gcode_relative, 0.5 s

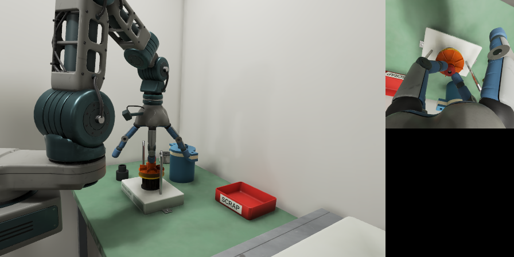R 448 -37 138, 0 0 -100, 67 75 0, 19, tips 0 -19 157, 108 0 150, 0 19 157, -108 0 150. Base. Camera -60 -621 375, 75 63 -19, 65 -76 5

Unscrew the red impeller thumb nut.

G91 G1 X0.1 Y0.0 Z0.7 A-0.4 B0.1 C-28.8 S36.7
M100 (thumb) 0.0 -12.9 1.5
M100 (index) 9.5 0.0 -6.7
M100 (middle) 0.0 13.2 2.5
M100 (ring) -9.5 0.0 -6.7
